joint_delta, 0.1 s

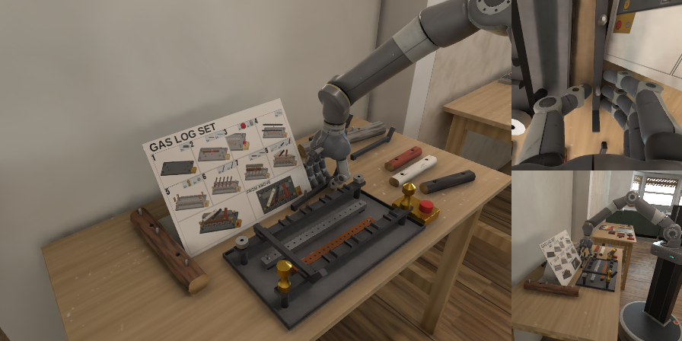R joints 65 54 21 82 -37 51 -7, 479 -504 26, 5 -4 -100, 74 -67 6, 16, tips 0 -21 175, 30 19 178, 0 19 178, -30 19 178. Torso joints 756. Base. Camera 593 400 644, 9 -84 -54, -100 -8 -6

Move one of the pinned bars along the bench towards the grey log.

R500500500500500500500492t500504500i500496500m500495500r500496500
